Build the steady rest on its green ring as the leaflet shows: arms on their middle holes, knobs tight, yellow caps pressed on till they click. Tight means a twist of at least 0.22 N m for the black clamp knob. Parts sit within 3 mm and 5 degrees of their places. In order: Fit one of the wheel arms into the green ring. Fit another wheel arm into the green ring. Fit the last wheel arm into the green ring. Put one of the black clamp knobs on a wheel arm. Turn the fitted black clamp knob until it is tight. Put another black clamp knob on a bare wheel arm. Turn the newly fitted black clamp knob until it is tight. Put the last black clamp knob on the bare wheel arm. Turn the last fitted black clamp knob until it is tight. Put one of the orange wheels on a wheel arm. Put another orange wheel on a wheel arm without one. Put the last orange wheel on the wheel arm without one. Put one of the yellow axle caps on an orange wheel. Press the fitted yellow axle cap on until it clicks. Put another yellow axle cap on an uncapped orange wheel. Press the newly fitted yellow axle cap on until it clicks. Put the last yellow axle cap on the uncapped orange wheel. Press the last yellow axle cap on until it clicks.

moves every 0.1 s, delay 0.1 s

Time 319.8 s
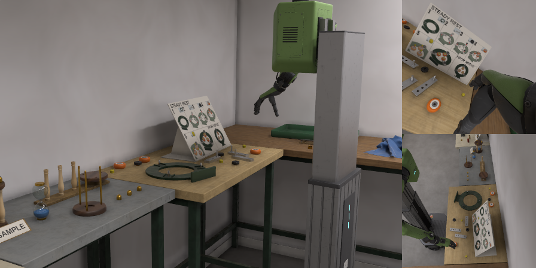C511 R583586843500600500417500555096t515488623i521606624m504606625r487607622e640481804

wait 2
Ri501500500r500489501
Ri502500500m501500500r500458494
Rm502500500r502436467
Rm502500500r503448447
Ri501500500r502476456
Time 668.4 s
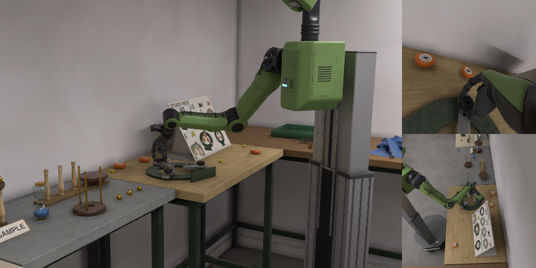C511 R455626762500600500460500591011t496528624i534563625m507545569r490542562e538582757

Rt512515498i491485495
Rt513509500i492488496
Rt513508499
Rt514508499i492489496
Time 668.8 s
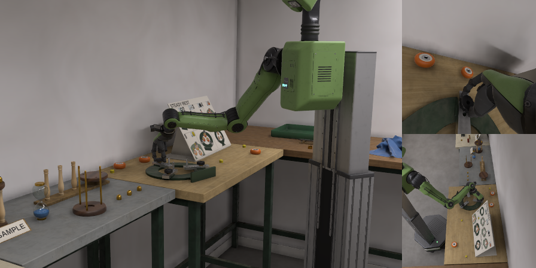C511 R455626762500600500460500591006t500531625i531561625m507545569r490542562e538582757

Rt514510498i491488495
Rt514511497i490488495
Rt515513496i491488495
Rt515515495i493486494
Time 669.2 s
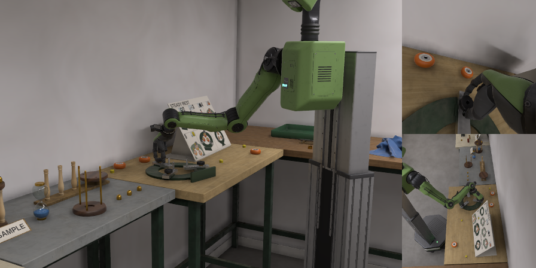C511 R455626762500600500460500591014t506526625i524565626m507545569r490542562e538582757

Ri495485495
Rt510517495i498485495
Rt503499499i497502500
Rt502496499i499506500
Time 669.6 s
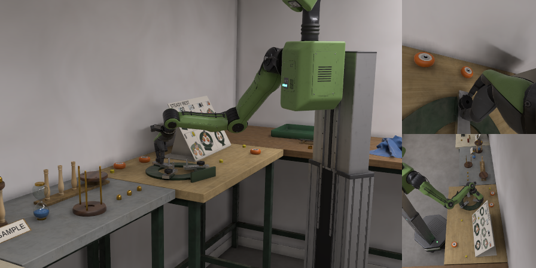C511 R455626762500600500460500591017t516523625i515566625m507545569r490542562e538582757

Rt500496500
Rt493498500i506503500
Rt485503500i514498500
Rt481508500i518493500
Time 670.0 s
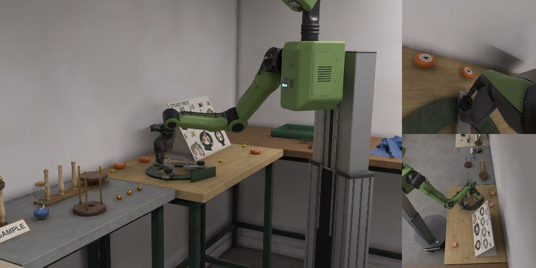C511 R455626762500600500460500591024t513519624i518572625m507545569r490542562e538582757

Rt485510500i513491500
Rt495511500i504490499
Rt506514500i496487498
Rt512515499i492485496
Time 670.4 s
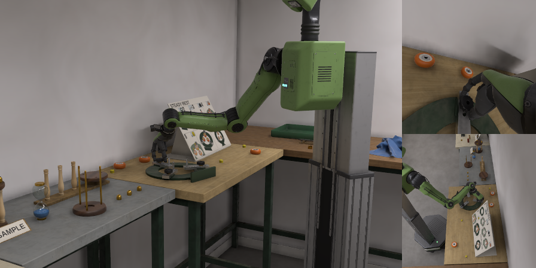C511 R455626762500600500460500591008t497530625i533562625m507545569r490542562e538582757

Rt514509500i493488497
Rt513508499i492488496
Rt514508498i492488495
Rt513509498i491488495
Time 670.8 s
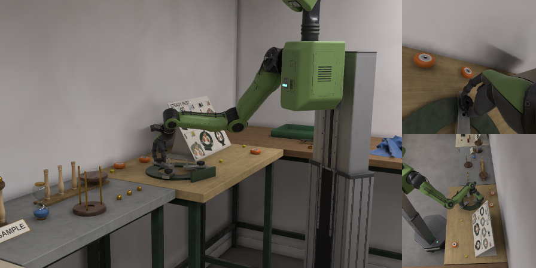C511 R455626762500600500460500591008t501530625i531562626m507545569r490542562e538582757

Rt514511497i491488495
R500500499t515512497i491488495
Rt515514496i492487495
Rt514515496i494486495
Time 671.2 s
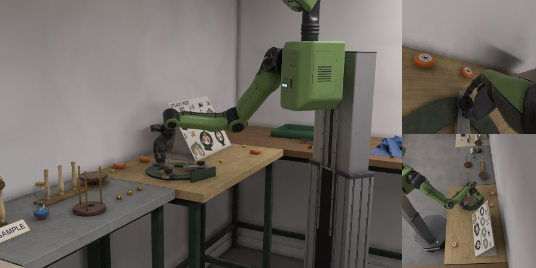C511 R455626762500600500460500591014t507525625i522565626m507545569r490542562e538582757

Rt511517495
Rt505500499i497502500
Rt503498499i498505500
Rt502496500i499506500
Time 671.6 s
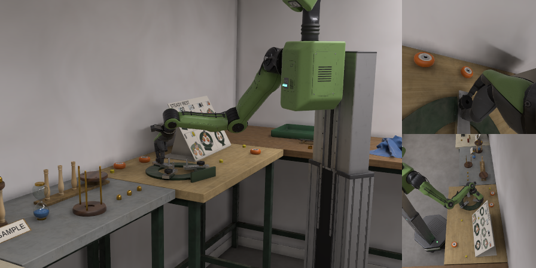C511 R455626762500600500460500591018t515522625i515567625m507545569r490542562e538582757

Rt497498500i503504500
Rt489501500i511500500
Rt482506500i517494500
Rt482509500i516491500
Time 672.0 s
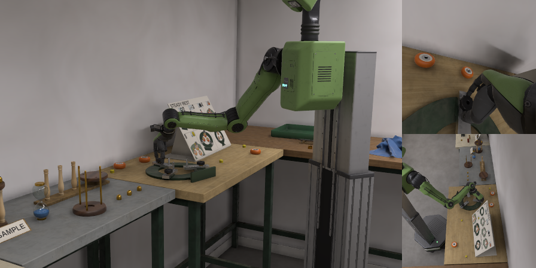C511 R455626762500600500460500591022t510521625i522571626m507545569r490542562e538582757

Rt490510500i508491500
Rt502512499i499488498
Rt511515499i492485496
Rt512514498i491485495
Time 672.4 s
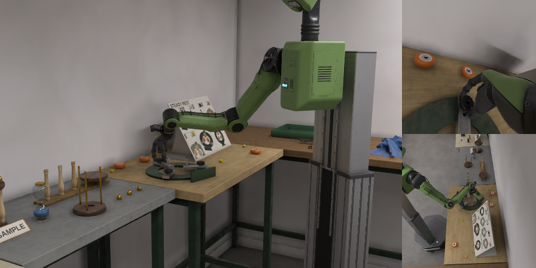C511 R455626762500600500460500591006t498532625i533561625m507545569r490542562e538582757

Rt513508500i492488496
Rt514508499i492489495
Rt514508498i491489495
Rt515510497i491489495
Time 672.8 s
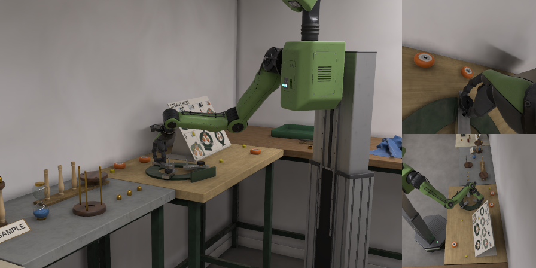C511 R455626762500600500460500591008t501530625i530562625m507545569r490542562e538582757

R500500499t515511497i491488495
Rt515513496i492488495
Rt514515496i493487495
Rt512516495i495486495
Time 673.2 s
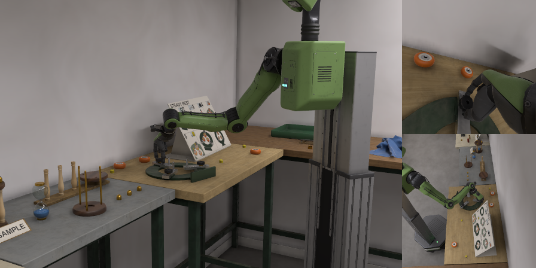C511 R455627762500600500460500591015t509525625i521566625m507545569r490542562e538582757

hold
Rt504498499i497503500
Rt502496500i498506500
Rt499496500i500506500
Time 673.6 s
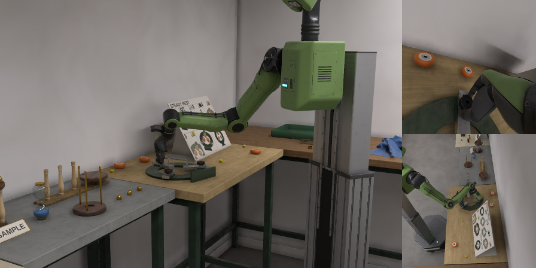C511 R455627762500600500460500591019t516522624i515567625m507545569r490542562e538582757

Rt492499500i507503500
Rt484504500i515497500
Rt481508500i518492500
Rt487510500i512491500
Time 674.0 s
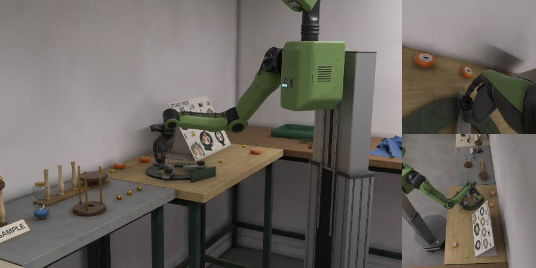C511 R455626762500600500460500591021t505521625i525570625m507545569r490542562e538582757

Rt498511500i503489499
Rt508514499i495486497
Rt512515499i491485496
Rt513509500i492488497
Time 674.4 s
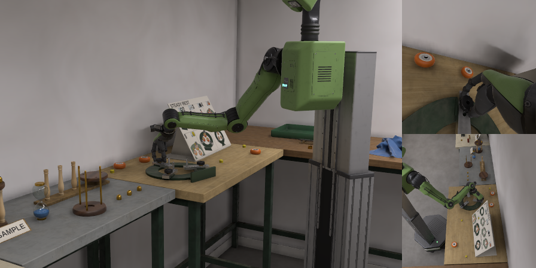C511 R455626762500600500460500591006t498532625i533561625m507545569r490542562e538582757

Rt513508499i492489496
Rt514509498i492489495
Rt514510497i492488494
Rt514511497i491488495
